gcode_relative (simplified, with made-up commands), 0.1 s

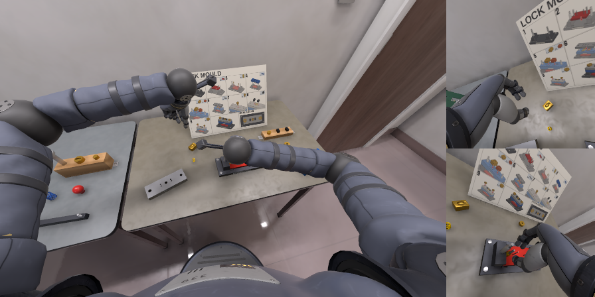R 481 -70 82, 8 0 -100, 96 -26 8, 21, tips 15 28 124, 24 64 125, 6 65 125, -10 40 62, -22 40 55. L 577 117 187, 0 0 -100, -82 -57 0, 24, tips 15 -27 125, 24 -66 126, 6 -66 125, -10 -40 66, -22 -39 59. Camera 127 -5 564, 63 -5 -77, -7 -100 0

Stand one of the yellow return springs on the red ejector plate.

T1 G91 G1 X-0.9 Y-17.6 Z12.2 A-0.2 B0.2 C3.1 S18.8
T1 M100 (thumb) 0.2 0.9 0.2
T1 M100 (index) 0.0 -1.0 0.3
T1 M100 (middle) 0.0 -1.5 0.4
T2 G91 G1 X-8.1 Y-2.4 Z-15.1
